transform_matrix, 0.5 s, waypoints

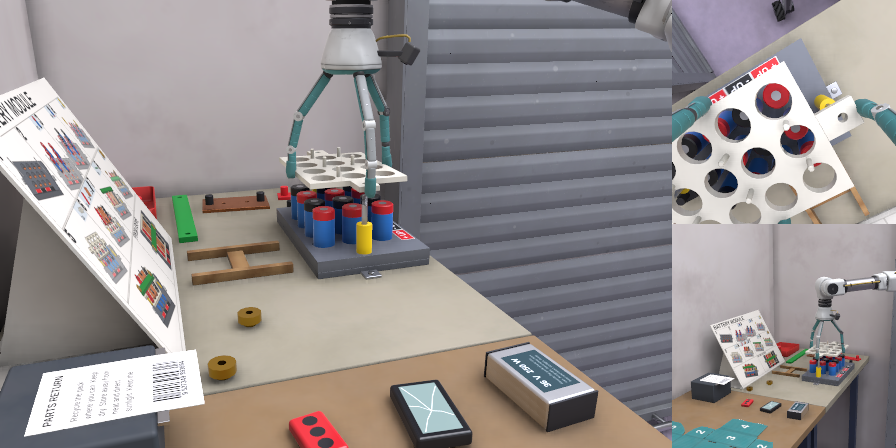R 609 -300 126, 0 0 -100, 77 64 0, 162, tips 0 -88 201, 73 43 202, -77 45 201. Base. Camera 739 512 320, -13 -94 -31, -99 13 -1
matrix: -0.641 0.767 0.005 0.609 0.767 0.641 -0.003 -0.300 -0.005 0.002 -1.000 0.126; gripper: 0.162; thumb: 0.000 -0.088 0.201; index: 0.073 0.043 0.202; middle: -0.077 0.045 0.201
base: 0.000 0.000 0.000

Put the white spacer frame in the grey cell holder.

matrix: -0.641 0.767 0.002 0.609 0.767 0.641 -0.005 -0.300 -0.005 -0.001 -1.000 0.119; gripper: 0.147; thumb: -0.001 -0.067 0.205; index: 0.049 0.030 0.206; middle: -0.049 0.023 0.206
